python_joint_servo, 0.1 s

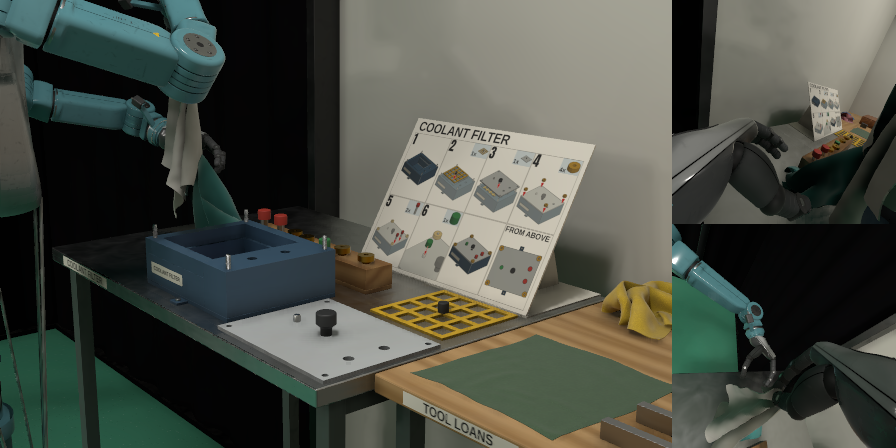R joints 68 18 -51 106 55 -91 24, 467 -11 344, 0 0 -100, 71 71 0, 0, tips 15 43 122, 21 56 125, 4 55 123. L joints 47 23 -46 51 115 -53 -20, 549 83 146, -31 -79 -53, -92 39 -5, 67, tips 15 -6 124, 22 -88 125, 4 -88 126. Torso joints 417. Base. Camera -447 -1663 511, 60 76 -24, 79 -62 0
right.servo_j([1.195, 0.319, -0.893, 1.850, 0.965, -1.586, 0.417])
right.gripper.move(0.000)
right.move_thumb(0.015, 0.043, 0.122)
right.move_index(0.021, 0.056, 0.125)
right.move_middle(0.004, 0.055, 0.123)
left.servo_j([0.824, 0.402, -0.806, 0.892, 2.008, -0.923, -0.350])
left.gripper.move(0.067)
left.move_thumb(0.015, -0.006, 0.124)
left.move_index(0.022, -0.088, 0.125)
left.move_middle(0.004, -0.088, 0.126)
torso.move(0.417)
base.move(0.000, 0.000, 0.000)

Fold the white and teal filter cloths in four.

right.servo_j([1.195, 0.319, -0.892, 1.851, 0.965, -1.586, 0.417])
right.move_thumb(0.017, 0.052, 0.118)
right.move_index(0.020, 0.046, 0.121)
right.move_middle(0.004, 0.053, 0.123)
left.servo_j([0.847, 0.293, -0.809, 0.781, 1.982, -0.892, -0.388])
left.gripper.move(0.069)
left.move_index(0.021, -0.088, 0.125)
